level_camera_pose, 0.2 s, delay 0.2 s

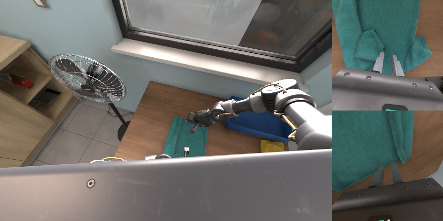R 150 817 365, -30 90 31, -88 -39 27, 22. L 103 782 76, 19 97 16, 89 -10 -45, 21. Base. Camera 854, 0 88 48, 100 0 0
R537704341470590531412461527022 L526696269519597516589490455021 B500500500

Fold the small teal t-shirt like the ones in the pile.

R538704341471591531411463527022 L525694270519597516589489455022
